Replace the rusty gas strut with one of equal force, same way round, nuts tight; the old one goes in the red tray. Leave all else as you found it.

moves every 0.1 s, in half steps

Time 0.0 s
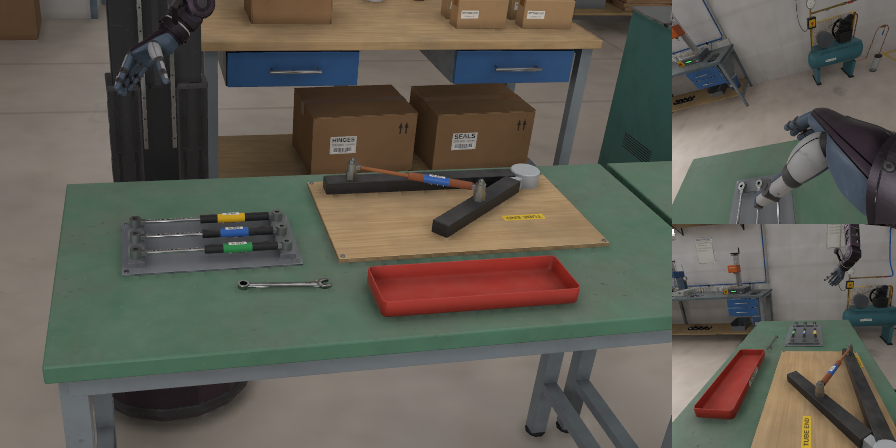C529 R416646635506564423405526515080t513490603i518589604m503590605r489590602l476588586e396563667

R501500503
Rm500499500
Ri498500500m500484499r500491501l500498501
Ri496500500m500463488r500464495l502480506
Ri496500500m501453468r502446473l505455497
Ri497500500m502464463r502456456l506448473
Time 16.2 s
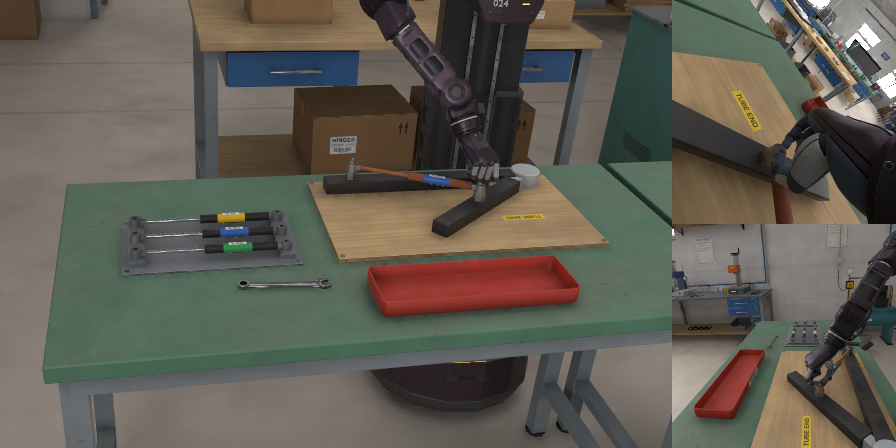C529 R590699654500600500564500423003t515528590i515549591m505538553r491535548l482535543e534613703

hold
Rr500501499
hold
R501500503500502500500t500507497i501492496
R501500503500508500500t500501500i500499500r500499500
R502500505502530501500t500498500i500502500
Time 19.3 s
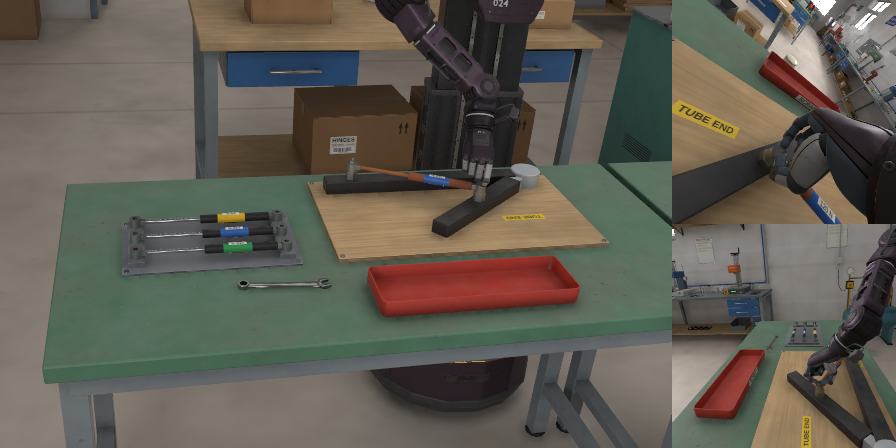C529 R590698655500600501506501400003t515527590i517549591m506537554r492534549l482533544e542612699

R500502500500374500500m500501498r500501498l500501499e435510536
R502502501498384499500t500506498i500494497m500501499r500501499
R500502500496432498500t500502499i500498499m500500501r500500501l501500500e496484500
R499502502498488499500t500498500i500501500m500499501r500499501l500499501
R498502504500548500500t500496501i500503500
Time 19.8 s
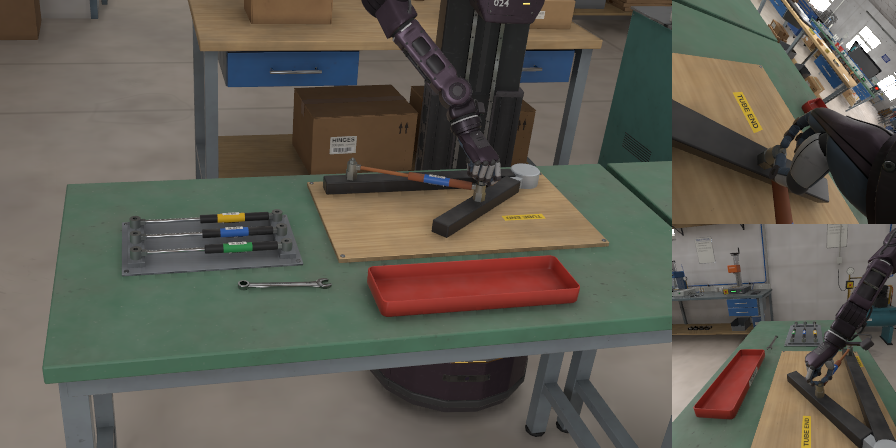C529 R591698654500600500559500420004t515527589i517550591m506537554r492534549l482534544e534612703

R498502504500594500500t500494501i500505500e490568522
R497498501498620499500i499507500m500500504r500500503l500500502
R502496501497628501500t499498500i498507500m500500505l500500503
R503498503499630502500i498503500m500500505r500499503e573528470
R504500506500628500500m500500505r500500502e597488450
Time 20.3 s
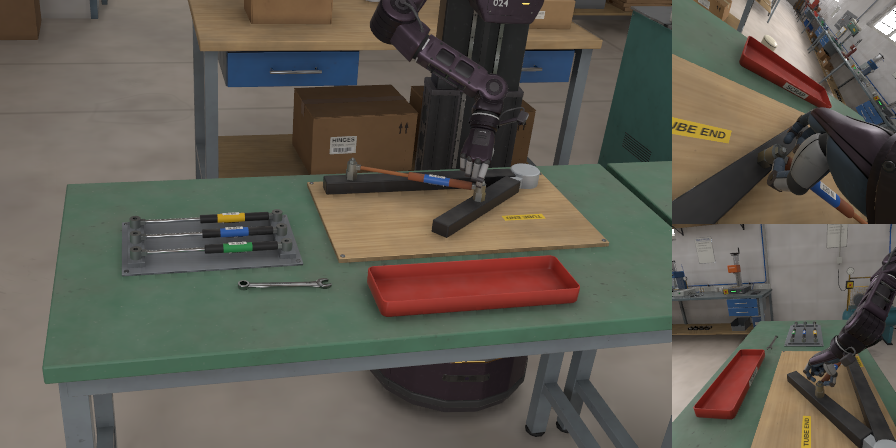C529 R590699655501600501463501407012t514522590i515558591m506536559r492533552l482533547e540625703

R505500504499626502500r500500502l500500501e623446437
R503498503498628504500t500504500i500496500r500501503l501500503e641430441
R500494500500628504500t500505500i500495500e642438459
R502494501499626502500e626464478
R504492500499586502500t500498500i500495500e582484493
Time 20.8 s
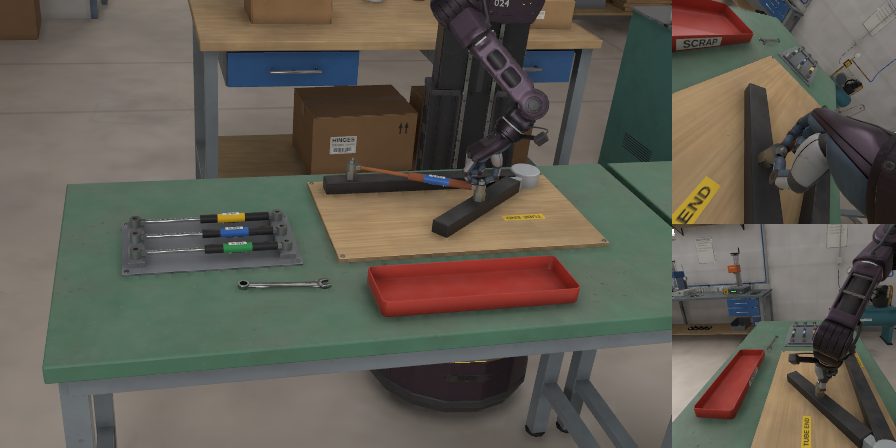C529 R591699656500600500401500485007t514525591i515553591m506536562r492534555l482533550e571613692

R503494499499540502500i501495500e540496499
R500496500500510500500t500498500i500499500
Rt501503499i501498499r500500499
Rt501508497i501496497m500500498r500500498l500500498
Rt501510496i501493496m500500497r500500497
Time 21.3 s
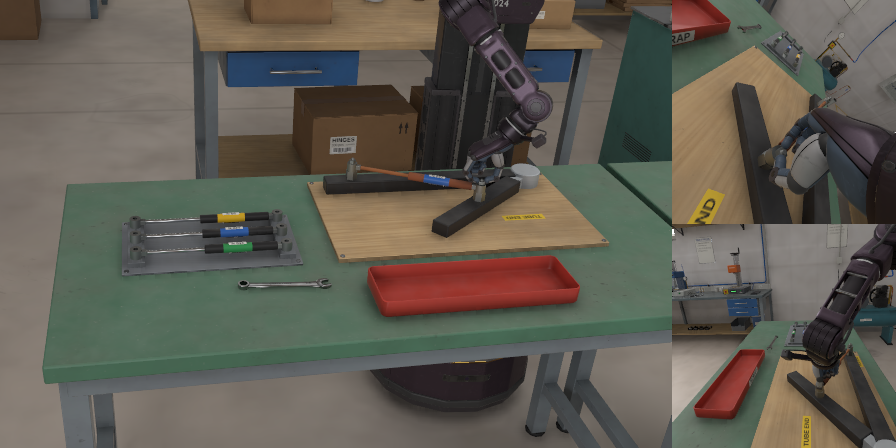C529 R591698655500600500400500494003t515527589i516549591m506536561r492534554l482533549e575612692

hold
R500500504i501493497m500500497r500500498l500500498
Rt501506498m500500497r500500498
Rr500500498l501500498
Rm500500497r500500498l501501498
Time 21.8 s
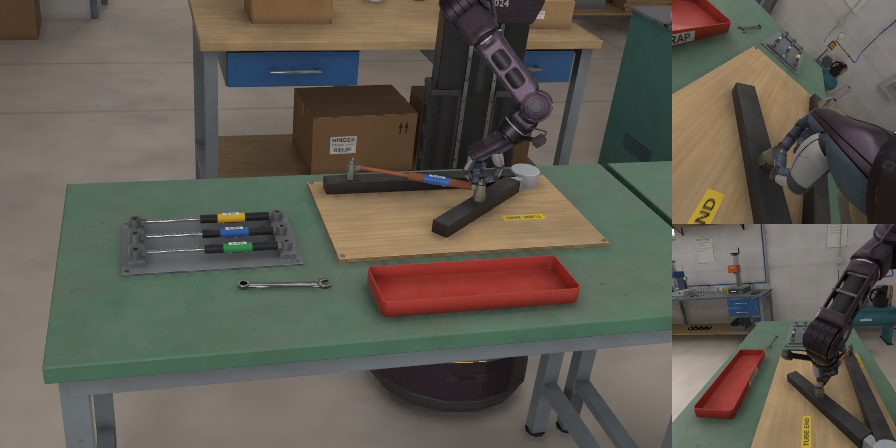C529 R591698655500600500400500494003t515527589i515549591m506537557r492534551l483533546e575612692

hold
Rm500500498r500500498l500500498
R501500503500478500500
R499502502499430502500m500501498r499501498l499500498
R497502503500390500500e446468498
R497502503502372501500e421476504
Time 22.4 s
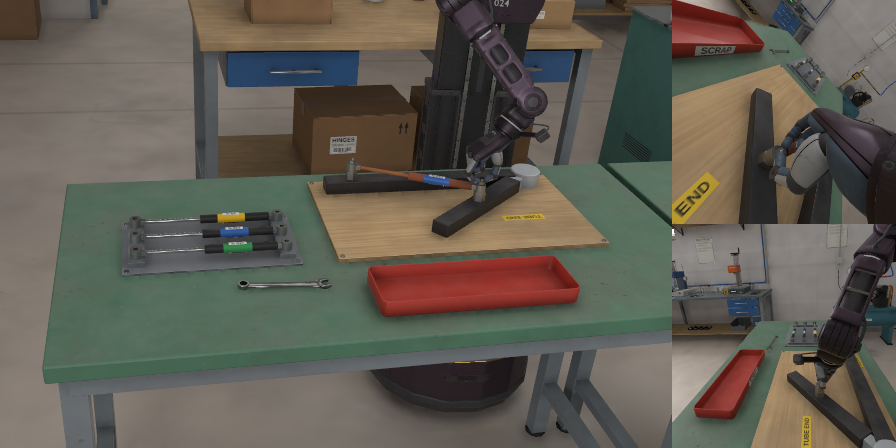C529 R591698655500600500410500456003t516527589i515549591m506537553r492535548l482534543e570608691

R497504503503370499500e387502517
R499504502501368498500t499507497r500501499l500501500e367526532
R499502502501368498500e359544548
R499502502500368500500e372544558
R499502502498370499500e400536556
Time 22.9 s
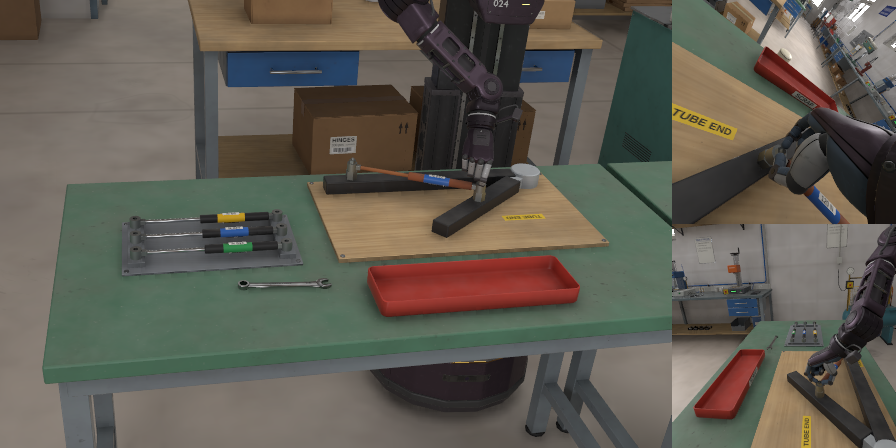C529 R590698655500600502500502400003t516527589i515549591m506538553r491536547l481535543e541613699

R499504502498374499500e444504532
R499502502498394499500t499504499i501495498
R498502499498442499500t500501500i500498499e499480497
R499502502498500499500t500498501i500501500
R498502504500558500500t500496500i499503500
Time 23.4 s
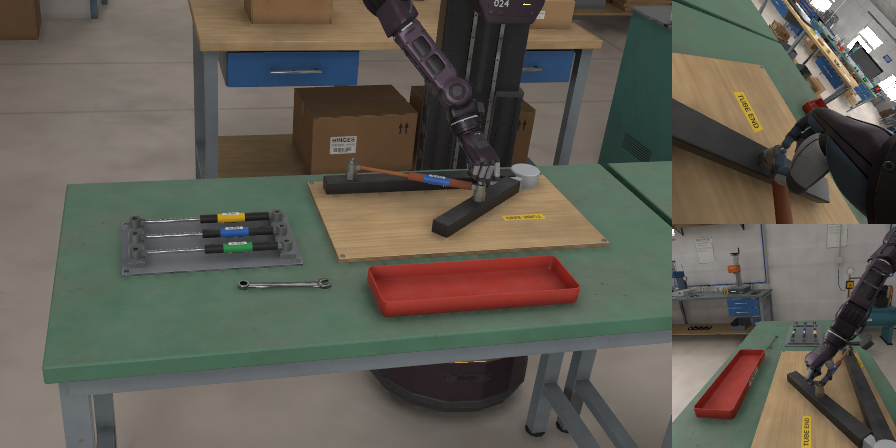C529 R591698655500600500561500421003t516527589i515550591m506538553r491536547l481535543e534612703

R497502503500598500500t500494500i499505500e493568521
R497498501497622501500t500496500
R501496503497626501500
R505498504499630502500i500502500m500499503r500499502l500500501e577520465
R504500506500630500500t499500501m500500505r500498505l501498504e604478444
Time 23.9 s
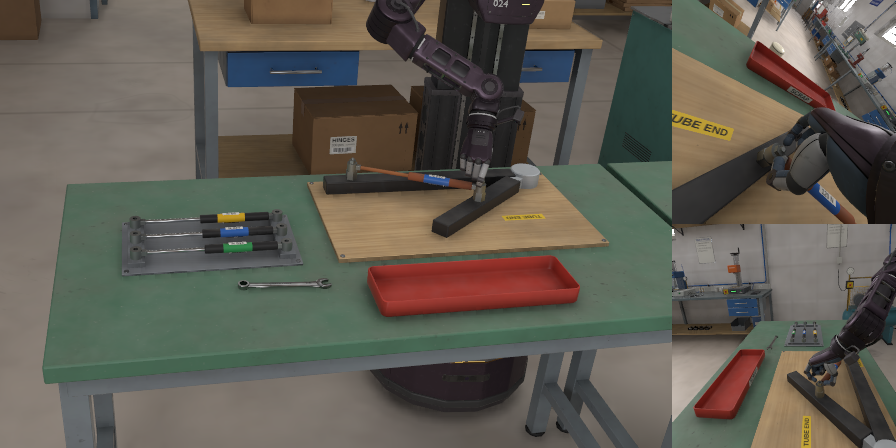C529 R590699655501600501470502404011t516523590i515555591m506537553r491535547l481535543e541625703

R505500504499630502500i500502501m500500505r500500504l501499503e631438434
R501498503498630504500t499504501i500496501m499500507r500499506l501498506e645430443
R500494500499630506500t499505500e639446464
R502492501498618504500i501495500e618468483
R504492500499576502500t501499500i501495500m500500501e575486495
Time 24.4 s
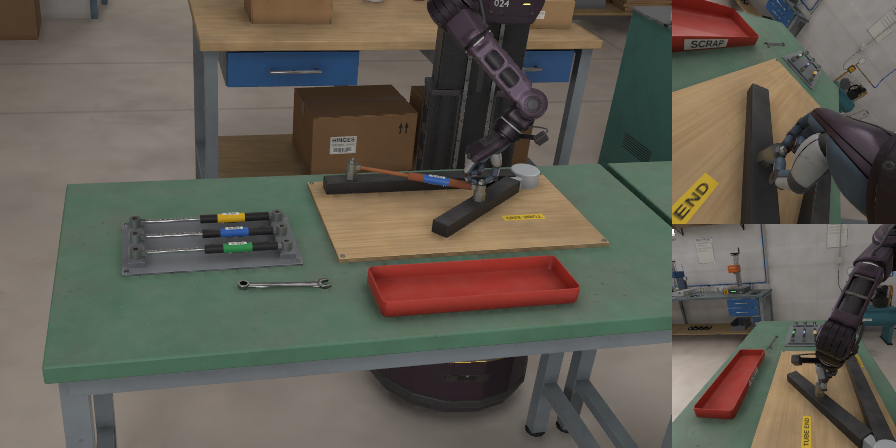C529 R591699656500600500402500481007t513524591i515552592m505537562r492533555l482532550e572613692

Rt501501499i500498499
R500498500500506500500t501504498i500495498m500500498r500501499l500501499
Rt501506497i501496497m500500497r500500498l501500498
Rt501506498i501495498r500500497
R501498503500470500500t500503499i500498499m500500497l501500498
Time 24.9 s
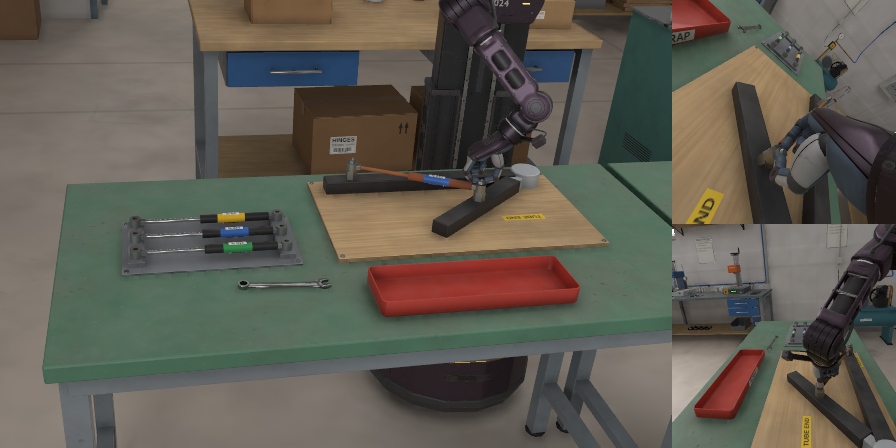C529 R591699656500600500400500494003t515527590i516549591m505537560r492534553l483533548e575613692

R497498501500422500500r500500498l500500498
R498498499500386500500m500500497r500500498l500500498e436462500
R497498501500372500500t500504499i500497499r500500498l500500498e412480506
R499500502501368498500t501505498i501496498m500500497r500500498e383504520
R500500500501370498500t501506498r500500498l500501498e365528535
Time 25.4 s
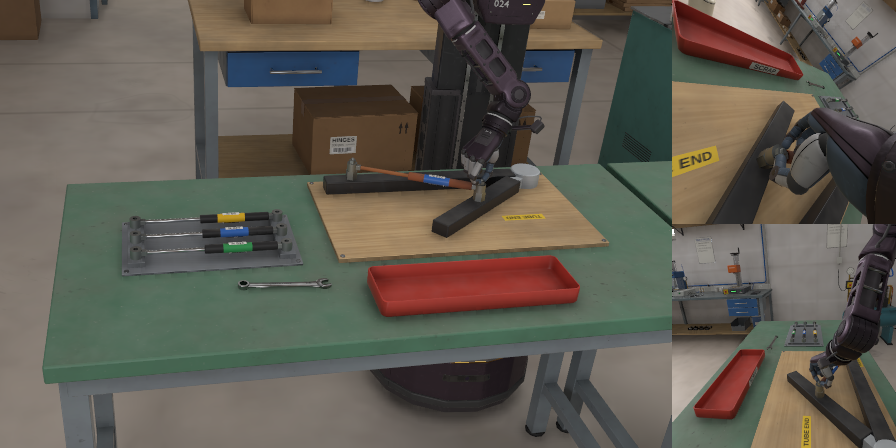C529 R590699655500600501442501419003t515527590i515549591m505537556r492534550l482533546e559608693

R500500500501370498500t500506497i501494497m500500498r500501498e362544552
R500498500498370499500t500507497m500501498e380536555
R500498500498372499500i501493497r500501499l500501499e412524548
R502500501500378500500t500508497i502491496r500501499e453494525
R502500501498404499500t500504499i501495498
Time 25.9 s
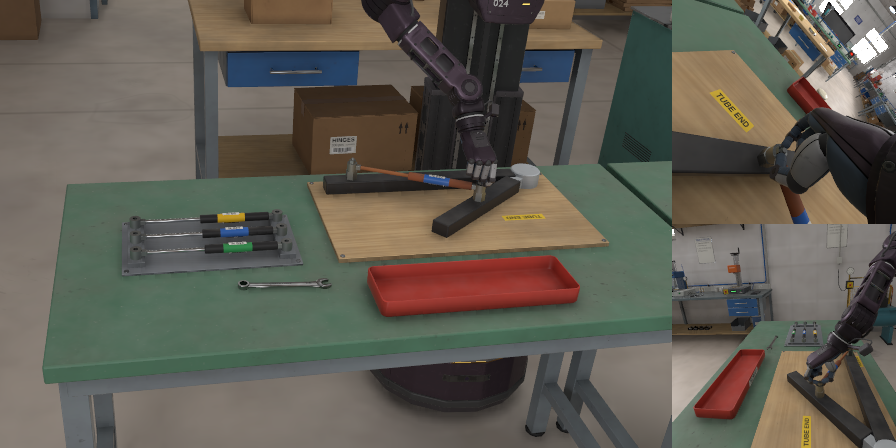C529 R590698655499600502546502411003t515528590i515550591m505538553r492535548l482534544e535613703

R500498500497454497500t501500500i500499500m500499501r500499500l500499500e499486497
R501500503499512497500t500497500i499501500r500499501
R498500504500568500500t500495500i499504499
R497500503499606502500t499494500i499506499m500500502r500500501l500500501
R497496501497624501500t499496501i499506500m500500505r500500503
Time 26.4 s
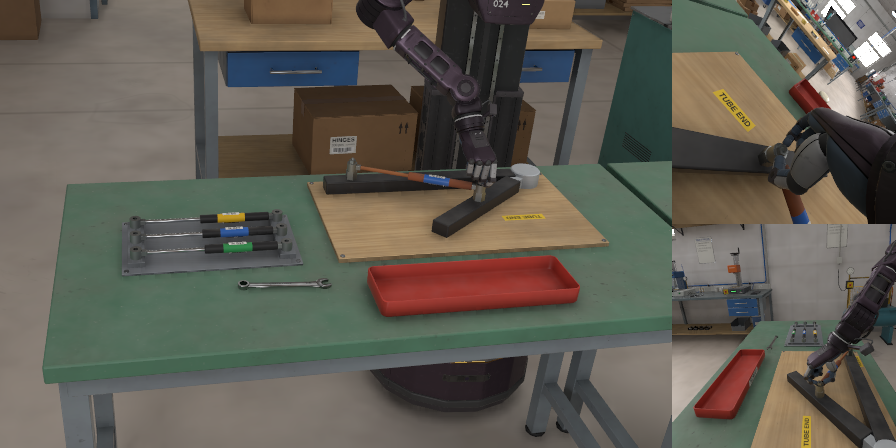C529 R590699655499600501529501404009t515524590i515554591m505537554r492534549l482533544e533620706

R504496502498626499500i499505500m500500505r500499503l501499504e557542482
R505500504500628500500i500502500m500500505r500499503e585506457
R506502505499628502500m500500504r500500504e610470442
R505500504498628504500i500499501e635438436
R502496501498628504500t500505500i500496501m500500502r500501503l500500503e642430448
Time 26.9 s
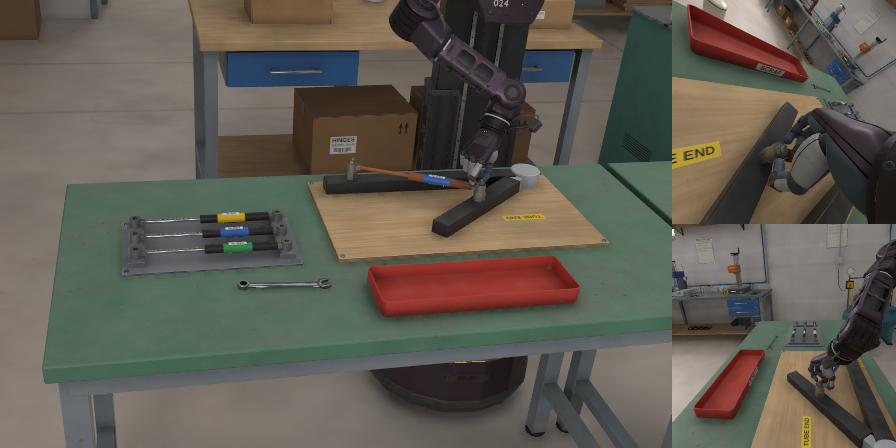C529 R590699656501600501430501429013t514522591i514558591m505536561r492533554l482532548e554620696

R500492500498630504500i500495501e638446466
R504492500499612502500i501495500e610472486
R504492500499566502500t501498499i501494499e563488496
Rt501498499i501498499
R500498500500504500500t500501498i500497498r500500499l500501499
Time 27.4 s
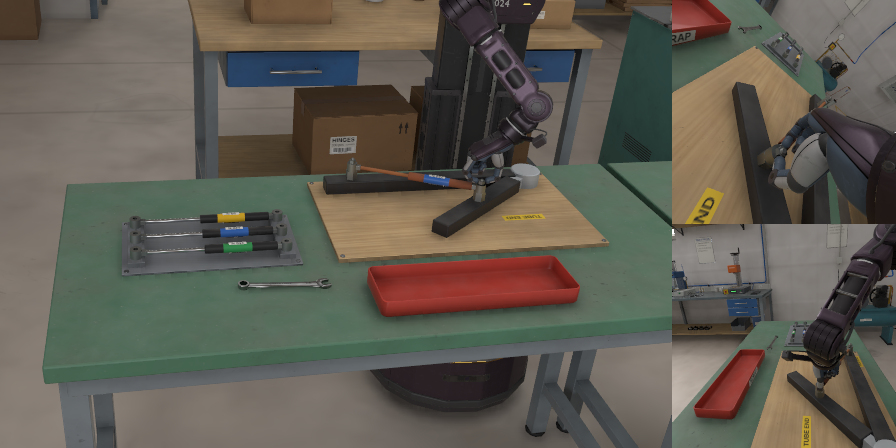C529 R591698656500600500400500494007t514523591i515551592m505536562r492534556l482532550e575612692

Rt500501500i500498500r499500500
Rt500504500i500497500
Rt500504501i500498501
Rt500504500i500501500l500500501
Rt500501499i500498499
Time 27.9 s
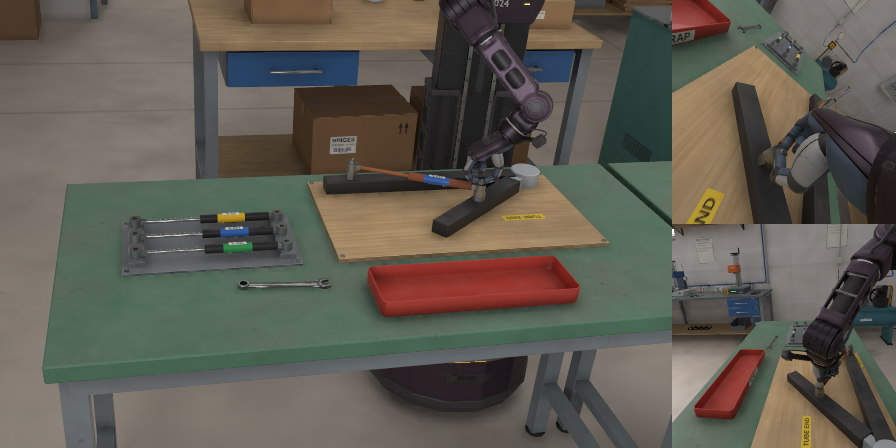C529 R591698656500600500400500494004t514527591i515550592m505536562r491534556l482533550e575613692

R501498503500488500500t501503497i501495497m500500498r501500498l500500499
R499498502500446500500t501506497i502491496m500500497l501500498
R497498501500402500500t501507497r500500497e451464497
R497498501500376500500t501508497m500500497l501500498e429468501
R499500502500370500500i501492496r500500498l500500498e400494512
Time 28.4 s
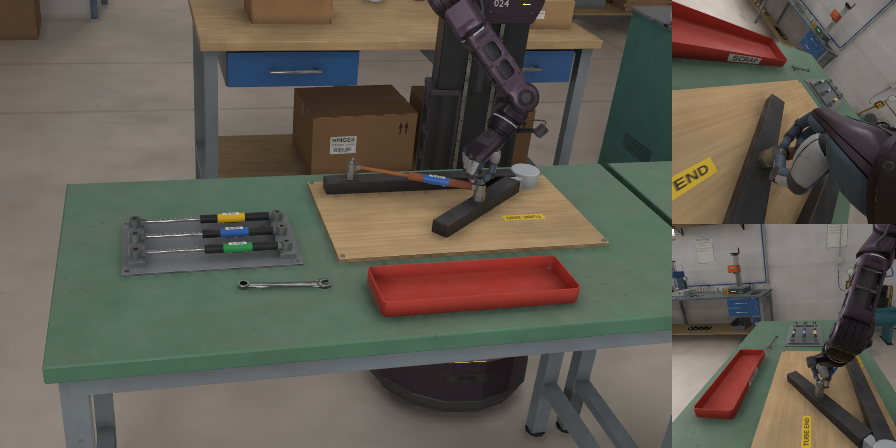C529 R590698655500600500425500434003t515527590i516548591m505536558r491534553l482533548e567607692

R502502501501370498500t501509496m500500497r500500498e373520528
R502502501501370498500r500500498l500500498e361540545
R500500500500370500500e370540555
R500500500500370500500m500500498r500500498l500501498e397530552
R500502500500372500500e429512540
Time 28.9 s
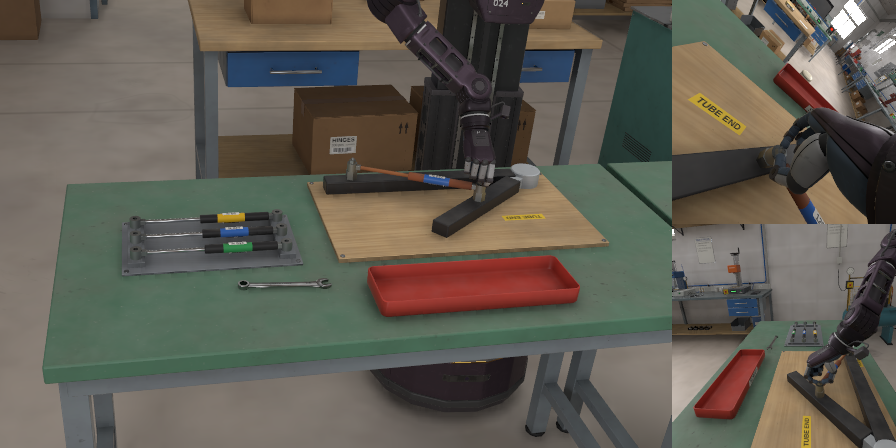C529 R590698654499600502527502404002t515527590i516549592m505537555r492534550l482534545e538613701

R501502503498382499500t500506497i500492496l500500499
R500500500496428498500t500502499i500497499m500500501e496478498
R500500500498482499500t500499500i501500500r500500501l500499501
R498502504500544500500t500497501i501503500
R498502505500590500500t500495501i501505500
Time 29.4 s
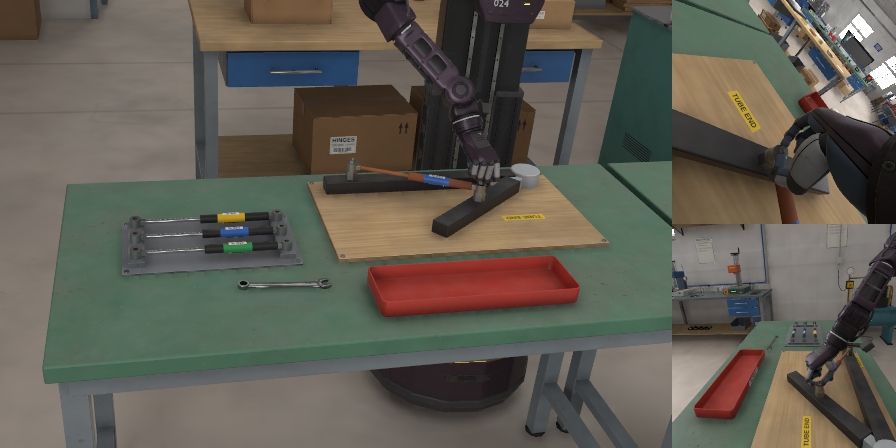C529 R591699655499600501548501412005t515526590i516551592m505537556r492534550l482533545e534614704

R497498503498618499500t499493501i499508499m500500503r500500502l500500501
R500496500498626499500t500497500i499507499m500500505r500500503e542552490
R504498502500630500500t499500500i498504500m500500505r500500503l500500501e572524467
R505500504499630502500i499500500r500501503l501500501e597490450
R505502504501630503500i499499500m500500502r500500502l501500501e622454439
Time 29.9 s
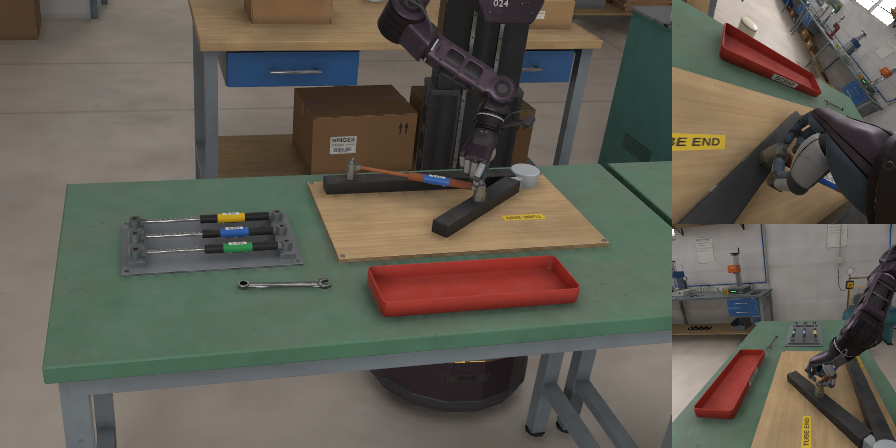C529 R590699655501600501446501416012t514522591i515558591m505536561r492534554l482533547e544624701

R503498503498628504500t500504500i500497500r500500502l501500504e642428439
R502494501498628504500t500505500i500495500e641438456
R502492501498628504500t500504500e629460477
R504492500499590502500t500498499i500495500e587480493
R503494499499542502500i501495500
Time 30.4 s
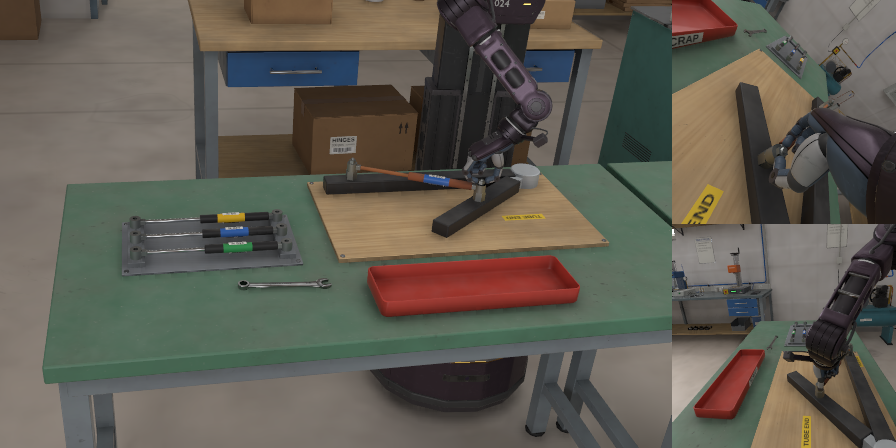C529 R591698656500600500400500492007t514524591i515552592m505536562r492534555l482533550e574613692

Ri500495500
R499498502500502500500t500502499i500498499l500500499
R502498501t501506499i501497498m500500498r500500498l500500498
Rt501509497i501495496m500500497
Rt501509497i501493496r500500497l500500498
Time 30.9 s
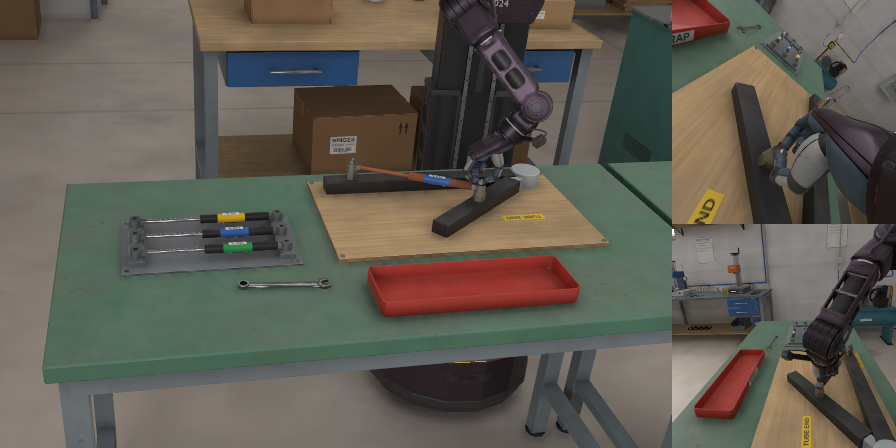C529 R591698655500600500400500494003t514527589i515549591m505536560r492534554l482533549e575613692

Ri501493497m500500497l501500498
R501498503500496500500r500500498
R499500502500460500500m500500497r500500498l500500498
R497500501500412500500r500500498l500500498
R498500499500380500500m500500497r500500498e436464500
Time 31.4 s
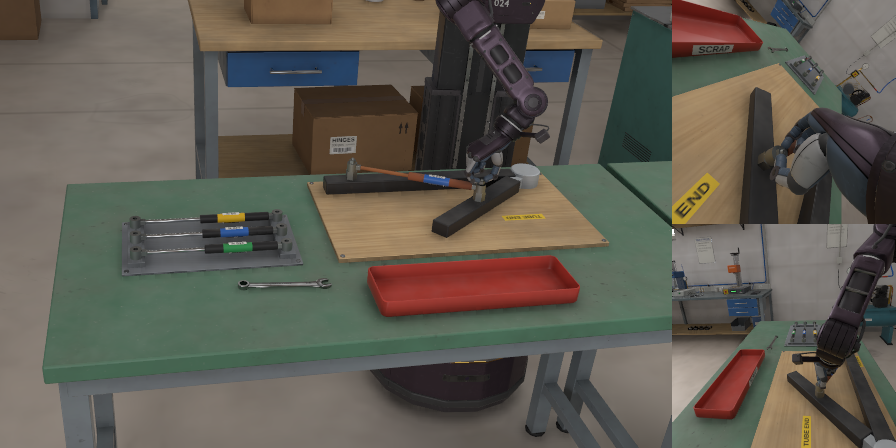C529 R591698655500600500410500457003t515527590i515549591m505536556r492534551l482533546e572609691

R497500501502372501500e411486508
R499502502503372499500m500500498r500500498l500500498e380514522
R500502500501370498500e362532538
R500502500499368497500e359544554
R500500500498370499500m500501499r500501499l500501499e387536554
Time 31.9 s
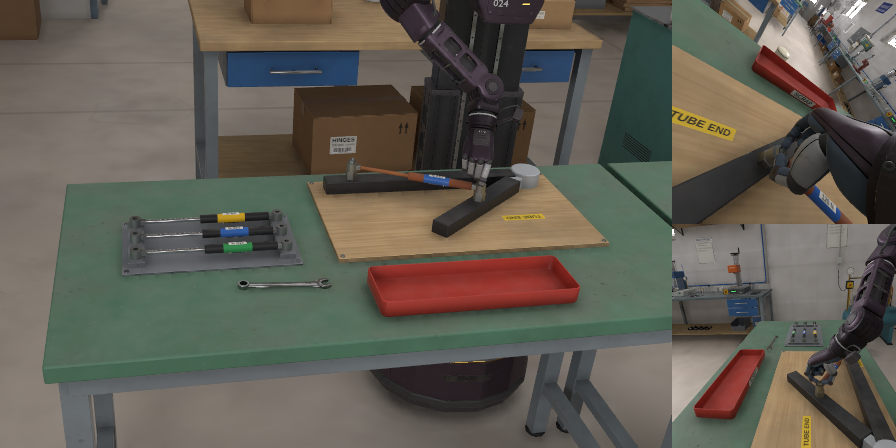C529 R591698655500600501498501400003t515527590i515549591m505536554r492533548l482533544e545612698

R500500500500372500500e418522546
R502502501500376500500
R500500500498412499500t500503499i501496498e494476499
R498500499496462498500t500499500i500499500m500499501r500499500l500499500
R499502502498526499500t500497500i500502500
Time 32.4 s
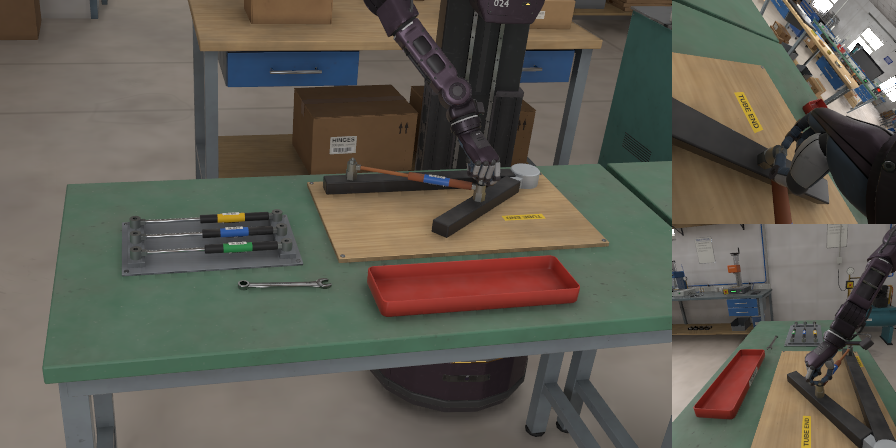C529 R591698654500600500562500422003t515527589i515549591m505537554r492534548l482534543e535611702

R498502504500578500500t500495501i500504500
R497498503500612500500t499494501i499507500m500500502r500500502l500500501
R497496501497626501500t499497501i499507500m500500505r500501504l500500503e532556497
R504498502497628501500m500500505r500500504e562534475
R507500503497628501500i500501500m500500505r500499503e588504456
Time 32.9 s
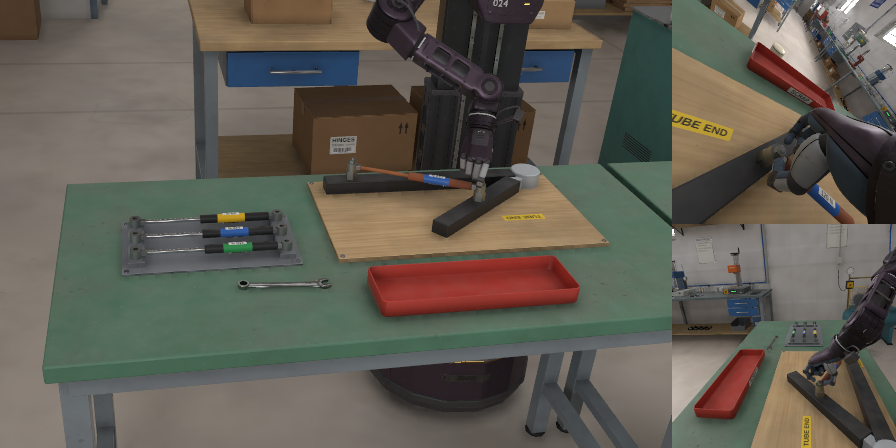C529 R590699655501600501472501404013t514522591i514558592m505536559r492534552l482533546e538625704

R506500505500626500500m500500504r499500502l500501503e612464441
R505498504501628503500r499500503l501500504e636428437
R502496501500630504500t500505500i500495500e642428453
R502492501498630504500r500500502e637454470
R504492500498604504500i500495500e603474490
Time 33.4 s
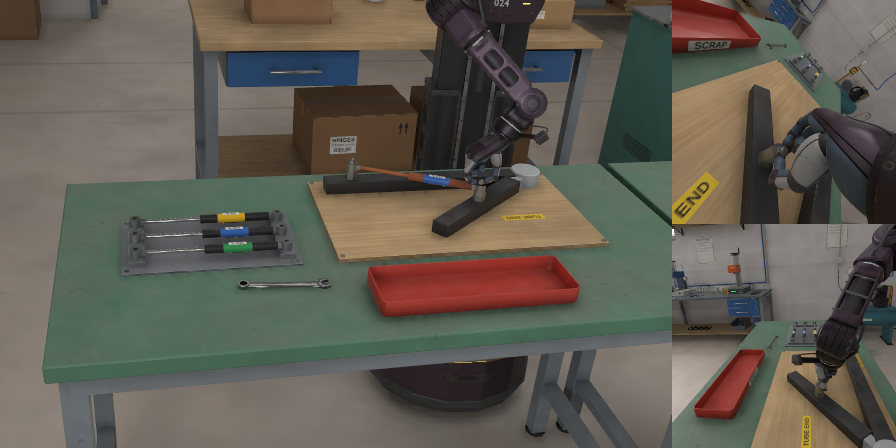C529 R591699656500600500402500479008t514524591i515553592m505536562r492533555l482533550e569614692

R503492499499556502500t500498500i500495500e554492496
R503494499500518500500i500495500e520494500
Rt500500499i500498499
R502498501t501506497i501496497m500500498r500501498l500500498
Rt501510496i501493496m500500497r500500497
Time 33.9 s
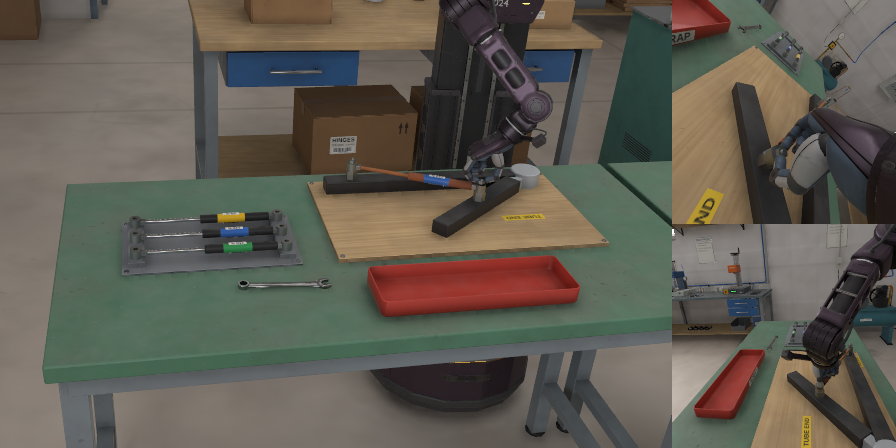C529 R591698655500600500400500494003t514526589i515549591m505536561r492534554l482533549e576612692

hold
R499500502499474502500i501493497m500500497r500500498l501500498
R497500501500426500500t501507498r500500498
R497500501500388500500i502492496m500500497r500500498l500500498e442466498
R497500501501374498500r500500498l500500498e414476505
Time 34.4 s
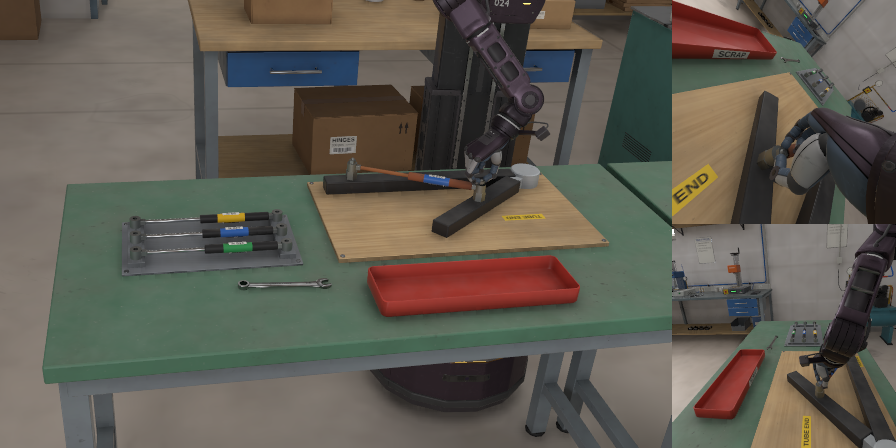C529 R590698655500600500417500445003t515527590i516549591m505536557r492533551l482533546e570608691

R497502501501370498500t501508497m500500497r500500498e384506518
R500502500501368498500e363530535
R500502500500368500500r500501498l500501498e364544548
R500502500500370500500m500501499e380540555
R500502500500372500500e410526549
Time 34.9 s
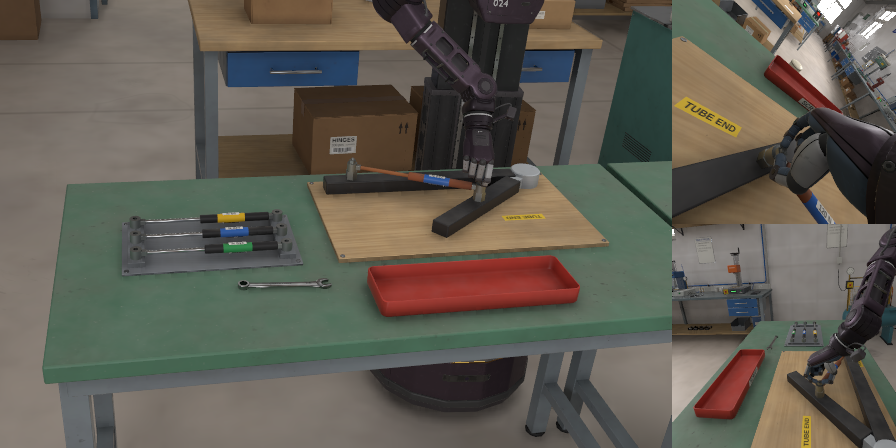C529 R590698655500600501513501401003t515527590i517549591m505537554r492534548l482534544e541613699

R502502501500374500500e447500529
R500502500498398499500t500504498i500495498
R500500500t500501500i500498500e498486499
R499502502498506499500t500497500i500501500e485524513
R498502504500564500500t500495501i500504500e477562527
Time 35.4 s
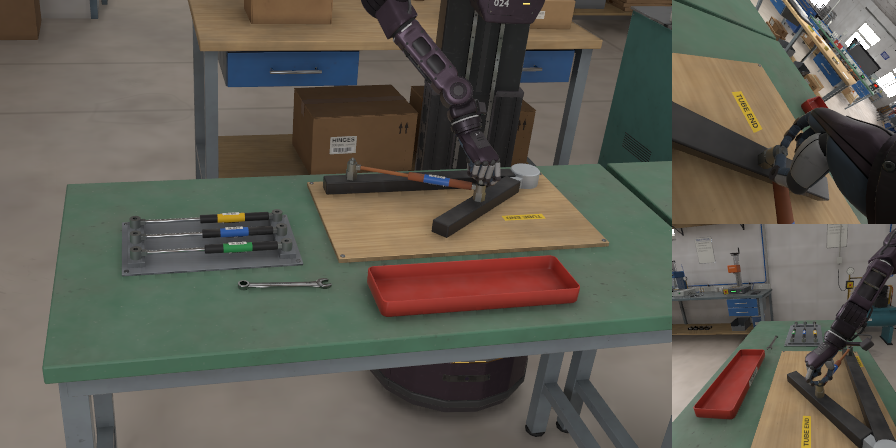C529 R591699655499600501557501418005t515526590i516550592m505537554r492534548l482534543e534612703

R497500503500604500500t500494500i500507499m500499502r500500501l500500501
R497496501498624499500t500496501i499507500m500499505r500500503l500498502
R502498501496628500500t499499500i498505500m500500505l500499504e553548485
R505500502497628501500i498501500m500500505r500501504e581516462
R506500505499626502500m500500504r500500504l500500502e607474443
